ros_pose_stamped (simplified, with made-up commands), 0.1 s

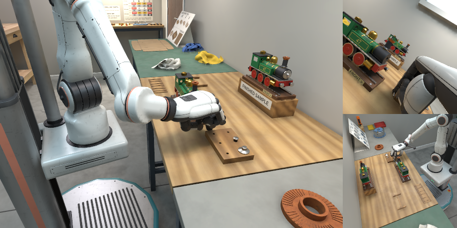R 414 -283 880, 53 2 -85, 85 4 53, 0, tips 30 62 114, 25 66 176, 9 62 106, -15 57 94, -31 55 85. Base. Camera 39 -773 1260, 38 79 -48, 90 -43 1
pose: {position: {x: 0.4139, y: -0.2834, z: 0.8797}, orientation: {x: 0.664, y: 0.695, z: 0.199, w: 0.193}}
gripper: {position: 0.0000}
thumb: {thumb_x: 0.0297, thumb_y: 0.0623, thumb_z: 0.1143}
index: {index_x: 0.0249, index_y: 0.0657, index_z: 0.1761}
middle: {middle_x: 0.0088, middle_y: 0.0622, middle_z: 0.1059}
ring: {ring_x: -0.0146, ring_y: 0.0568, ring_z: 0.0942}
little: {little_x: -0.0314, little_y: 0.0551, little_z: 0.0845}
base: {forward: 0.0000, left: 0.0000, turn_left: 0.000}

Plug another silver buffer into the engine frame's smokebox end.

pose: {position: {x: 0.4155, y: -0.2827, z: 0.8780}, orientation: {x: 0.664, y: 0.695, z: 0.198, w: 0.193}}
thumb: {thumb_x: 0.0295, thumb_y: 0.0627, thumb_z: 0.1143}
index: {index_x: 0.0246, index_y: 0.0679, index_z: 0.1767}
middle: {middle_x: 0.0088, middle_y: 0.0622, middle_z: 0.1058}
ring: {ring_x: -0.0146, ring_y: 0.0568, ring_z: 0.0941}
little: {little_x: -0.0313, little_y: 0.0552, little_z: 0.0844}
